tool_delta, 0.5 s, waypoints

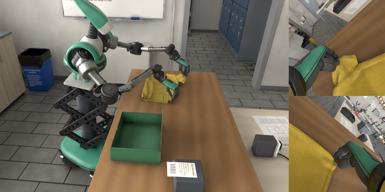R 185 756 1326, 6 100 -2, 98 -7 -20, 0, tips 15 46 121, 21 55 126, 5 53 124, -13 49 122, -28 51 109. L 297 731 1608, 5 100 0, -98 5 17, 0, tips 19 -53 119, 21 -63 127, 5 -49 122, -13 -50 122, -28 -52 109. Base. Camera 1597, 0 49 87, 100 -1 0

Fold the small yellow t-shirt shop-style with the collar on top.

R500499498t506532480i498476488m500490495r500502500l500500500 L499502495500500500500t502474483i499531487m500505497r500500500l500500500 B500500500
